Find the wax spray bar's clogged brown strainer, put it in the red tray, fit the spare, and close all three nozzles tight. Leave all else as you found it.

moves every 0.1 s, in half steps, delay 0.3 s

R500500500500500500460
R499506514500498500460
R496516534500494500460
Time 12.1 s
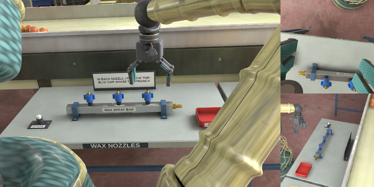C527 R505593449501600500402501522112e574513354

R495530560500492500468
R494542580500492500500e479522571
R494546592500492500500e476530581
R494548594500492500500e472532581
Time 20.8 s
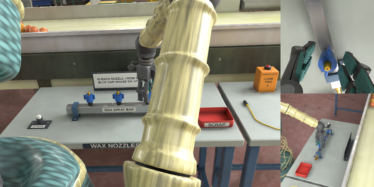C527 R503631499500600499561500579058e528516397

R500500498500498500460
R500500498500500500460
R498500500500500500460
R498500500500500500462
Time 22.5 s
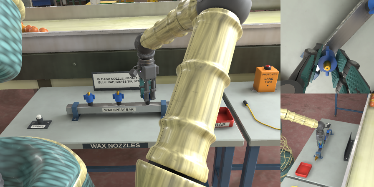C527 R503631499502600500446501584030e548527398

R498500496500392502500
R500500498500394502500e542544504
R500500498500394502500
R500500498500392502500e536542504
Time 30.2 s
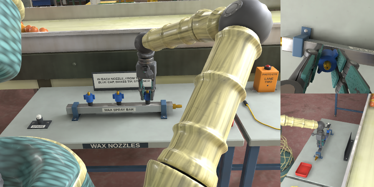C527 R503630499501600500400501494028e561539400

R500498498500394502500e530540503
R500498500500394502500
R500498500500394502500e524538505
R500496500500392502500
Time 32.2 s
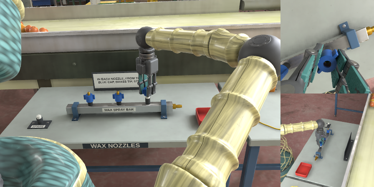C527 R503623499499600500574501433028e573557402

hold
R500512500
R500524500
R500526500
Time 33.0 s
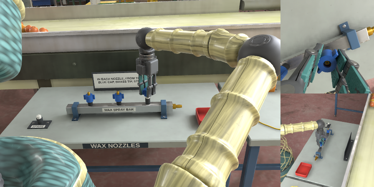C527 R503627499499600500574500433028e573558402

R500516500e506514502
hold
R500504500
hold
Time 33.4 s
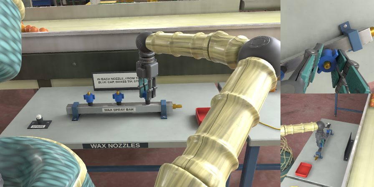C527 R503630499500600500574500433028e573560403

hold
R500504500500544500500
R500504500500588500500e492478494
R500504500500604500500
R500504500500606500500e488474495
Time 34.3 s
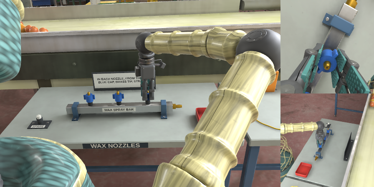C527 R503630499500600501492501400028e570552401

R500502500498604500500
R500502498498606502500e476468495
R500502498498606502500
R500502498498606502500e474468497
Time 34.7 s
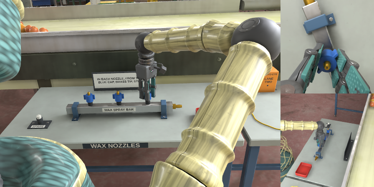C527 R503630499501600501423501436028e566545400

R500502498498604502500
R500502498498604502500e468466497
R500502498498606502500e466468496
R500502498498606502500
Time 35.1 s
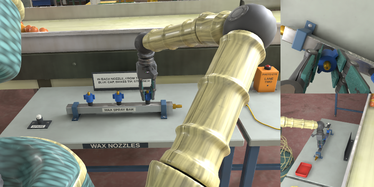C527 R503630499501600501401501510028e559537399

R500502498498606502500e460464496
R498502498498604500500
R500502498498604500500e454466496
R498502498498606500500
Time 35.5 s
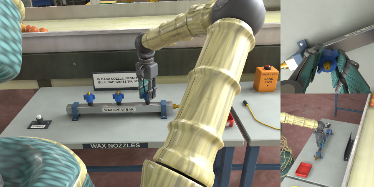C527 R503630499501600500438501578028e550529398

R500502498498606500500e446466498
R500502498498604500500
R500502498498604500500e438470497
R500502498498600500500
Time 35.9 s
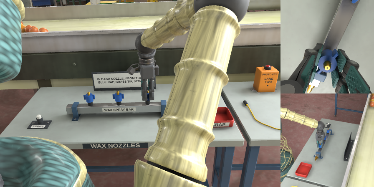C527 R503630499500600500513500599028e539521397

R500502498498574500500e452482500
R500502500498546500529
R500502500498520500500
R500502500498506500500
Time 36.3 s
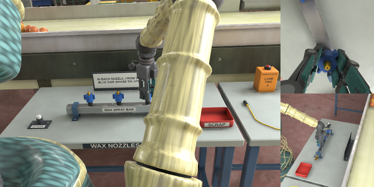C527 R503630499500600500573500568028e527515396

hold
R498498498498492500500
R498498498500452500500e534514502
R500500500500412500500
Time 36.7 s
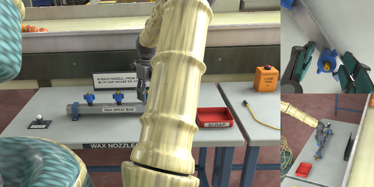C527 R503630499500600500580501560058e525514397

R502502500500394500500e568532505
R498500500502388500500
R498498500502390500500e564536505
R498498500500390500500
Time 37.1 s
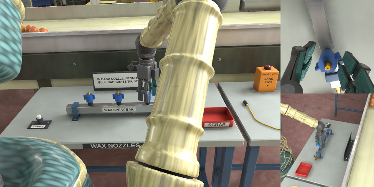C527 R503631499500600499535501593058e535519397

R500502502500390502500e558542507
R500500500500392502500e554542504
R500500498502392500500e550542504
R498500500502390500500
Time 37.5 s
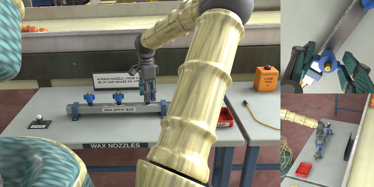C527 R503631499501600500454501589058e548527398

R498500502500390500500e540540506
R500500500500390500500
R500500500502390500500e536540504
R500500500502390500500
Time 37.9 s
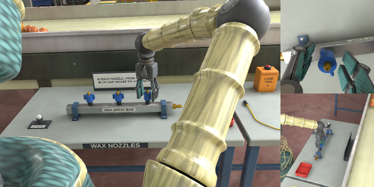C527 R503630499501600500403501526058e558536399

R500500500500394500500e530540505
R500500500500396500500
R500502500500396500500e524536505
R498500500502394500500
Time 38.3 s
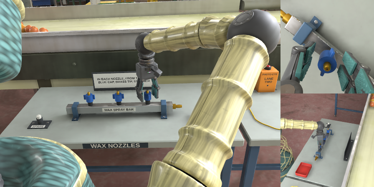C527 R503630499500600501416501446058e565544400

R498500500502394500500e522536505
R498500500500394500500
R500500500500396500500e516532505
R500500500502396500500
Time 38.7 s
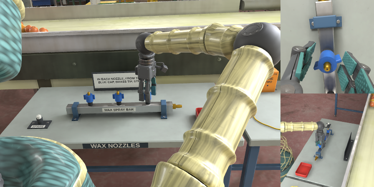C527 R503631499500600501479501402058e570552401

R500500498502396500500e514530505
R498500500500396500500
R500500500500394500500e510530506
R498500500502396500500
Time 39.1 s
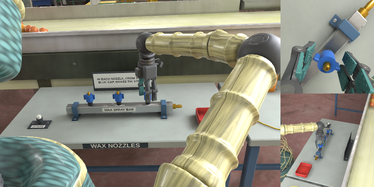C527 R503631499499600501555501417057e573559402

R500502500500408500500e508524504
R498500500500434500500
R498500500500460500500
hold
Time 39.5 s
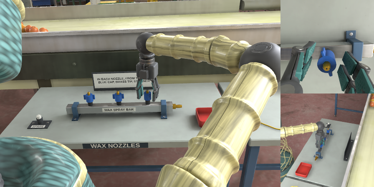C527 R503631499499600500597501478057e575564403

R500498500500496500500
R500500500
hold
R500500500500502500460
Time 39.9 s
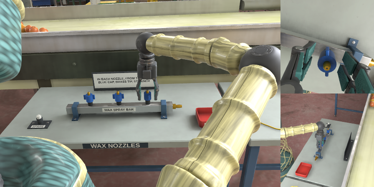C527 R503631499499600500600501496057e575565404

R498500500500500500460
R498500500500500500460
R500500500500500500460
R500500500500500500490
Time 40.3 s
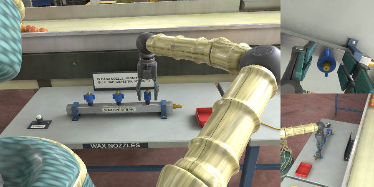C527 R503631499499600499600501496041e575565404

R500500500500500500490
R500500500500520500490e502500498
R500500500500562500500
R500500500500594500500e494480496
R500500500500604500500
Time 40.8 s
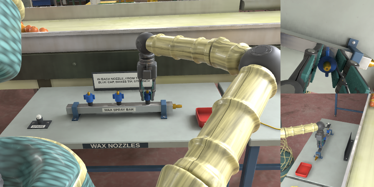C527 R503631499499600499600501494029e575565404

R500498500498606500500e490476496
R500498500498606500500
R500498500498606500500e488474495
R500498500498606500500
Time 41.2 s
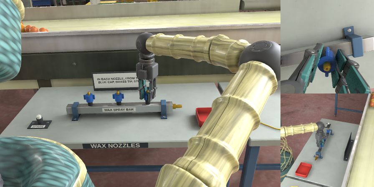C527 R503631499499600501574501432029e574560403

R500498500498606500500e484470497
R500498500498606500500
R500498500498606500500e482470497
R500498500498604502500
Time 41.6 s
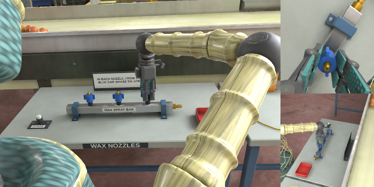C527 R503631499500600501503501400029e571553401

R500498500498606502500e478468497
R500498500498604502500
R500498500498606502500e474468497
R500498500496606502500
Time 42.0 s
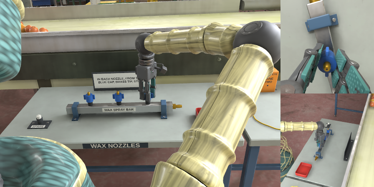C527 R503631499500600502431502428028e567546400

R500498500498610502500e470466497
R500498498498612500500
R500498498498610500500e464462496
R500498498498610500500
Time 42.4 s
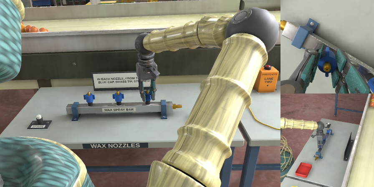C527 R503631499501600501400501500028e560538399

R500498498498610500500e456462496
R500498498498610500500
R500498498498610500500e450462496
R500498498498610500500
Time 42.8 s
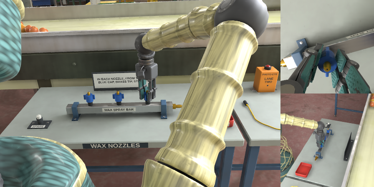C527 R503631499501600500433500575028e551529399

R500498498498610500500e442464497
R500498498498598500500
R500498498498580500529
R500498498498552500500e470488501
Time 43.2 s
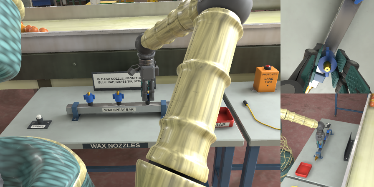C527 R503631499500600500511500599028e540521397

hold
R502500500498504500500
R500500500498498500500
R496500500500466500500
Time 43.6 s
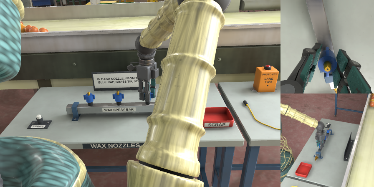C527 R503631499500600500557500582054e533518397

R498500498500424500500e546524504
R502502498500400500500
R502502500500392500500e560538505
R498500500502392500500
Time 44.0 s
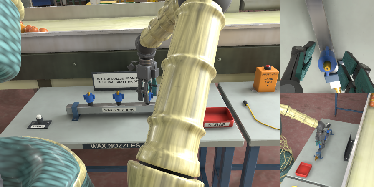C527 R503630499500600499542500591058e537520397

R498498500502394502500e554538504
R498498500500394500500
R500500500500394500500e546542506
R498500500500394500500
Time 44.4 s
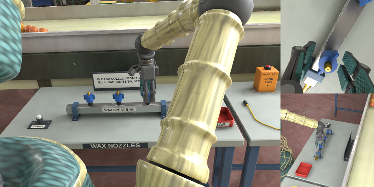C527 R503631499501600500464500593058e549528398

R500500500502394500500e542542506
R500500500502394500500
R500502500500394500500e534540506
R500500500500394500500
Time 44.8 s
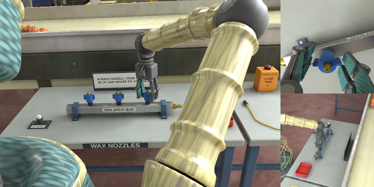C527 R503631499501600500408501538058e559537399

R500500500500394500500e530540505
R498500500502392500500
R498502500500392500500e524536505
R500500500500392500500
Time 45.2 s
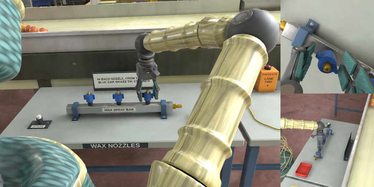C527 R503631499501600501408501460058e566545400

R500500502500394500500e520534505
R500500500502396500500
R500500500502396502500e518534503
R498500500500394500500
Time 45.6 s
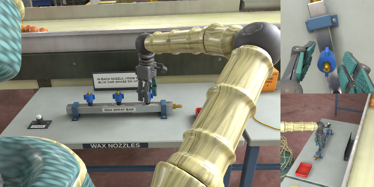C527 R503631499500600501467501406058e570552402

R498500500500396500500e512530507
R498500500502398500500
R500500498502398500500e512528505
R500500500500414500500
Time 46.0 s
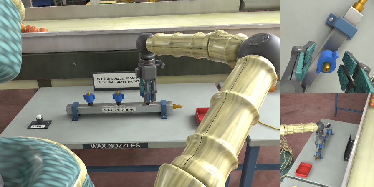C527 R503631499499600500543500410058e573559403

R500500500500442500500
R498500500500470500500
R498500498500488500500
hold
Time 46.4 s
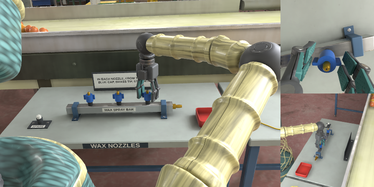C527 R503631499499600500591501458058e575563403

R500500500
hold
R500500500500496500500
R498500500500490500500e502508502
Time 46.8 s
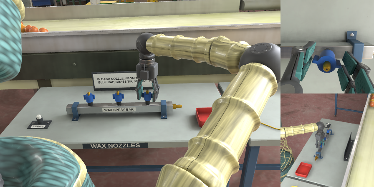C527 R503631499499600500594501466058e575563403

R498500500500488500460e502510502
R500500500500494500460
R500498500500498500460
R500498500500500500468
R500498500
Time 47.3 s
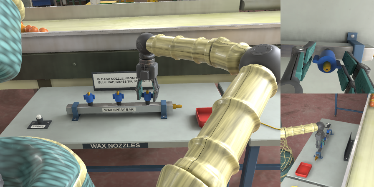C527 R503632499499600500596501472044e575565403

hold
R500498500500522500500
R500498500500564500500e496484496
R500498500500592500500
R500498500500602500500e492474496
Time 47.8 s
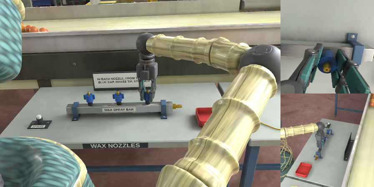C527 R503632499499600499596501470028e575564403

R500498500498604500500
R500498500498602500500e488474495
R500496500498604500500
R500496500498606500500e484470497
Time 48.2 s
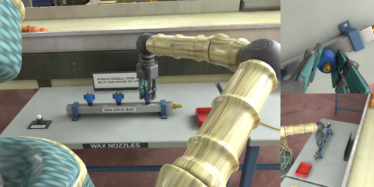C527 R503632499499600501556501417028e573559402

R500496500498606500500
R500496500498606500500e480468497
R500496500496606500500
R500496500496608500500e476468497
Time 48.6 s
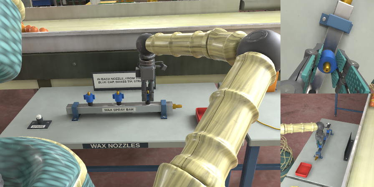C527 R503632499499600501480501402028e570552401

R500496498498608500500
R500496498498606500500e474466497
R500496498498598500500
R500496498498570500500
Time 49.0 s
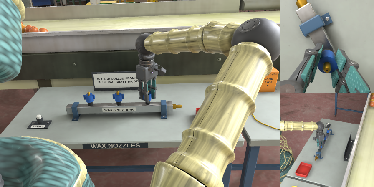C527 R503632499500600501415501447028e565544400

R500496498498542500500e490488500
R500496500498522500500
hold
hold
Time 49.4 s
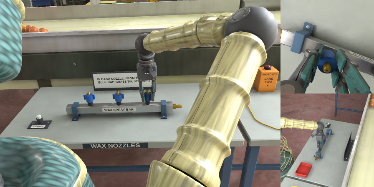C527 R503631499501600501400501503028e561540400

R500496498500498500530
R500496498500492500500
hold
hold
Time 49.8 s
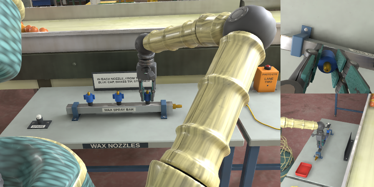C527 R503631499501600500400501508029e561540400

hold
hold
hold
R498474500
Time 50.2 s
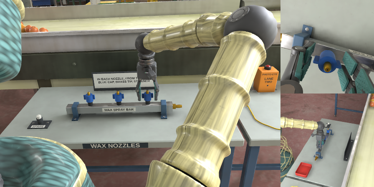C527 R503631499501600500400501505059e561540400

R494450500
R470438501e482478495
R440444501e466478506
R412466504500498500500e449480520
R396486503e439486529
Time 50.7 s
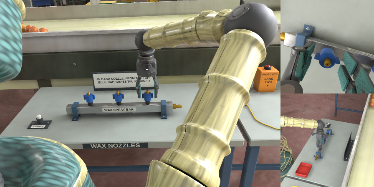C527 R502624499501600500400501505059e559536399

R394506503e436496535
R406522504e440504533
R436544501e461514528
R470554499e485520521
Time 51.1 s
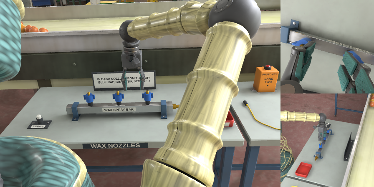C527 R483618500501600500400501504059e547533404

R492550500
R500538500
R500520500
hold
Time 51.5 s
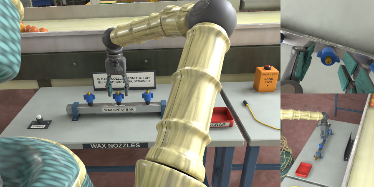C527 R471627500501600500400501504059e541537409

hold
hold
hold
R498500500
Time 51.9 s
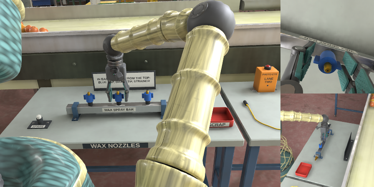C527 R471631500501600500400500504059e541537410

R498500502500500500460
R498500502500500500460
R498500500500500500460
R500500500500500500460
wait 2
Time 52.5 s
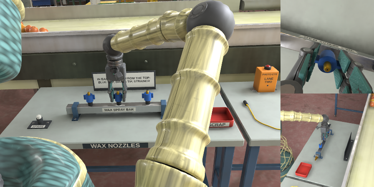C527 R471631501501600500400500504028e541537410

R500500500500492500500
R500500500500454500500e518518505
R500500500500414500500
R500500500502398500500e532540509
R500500500502392500500
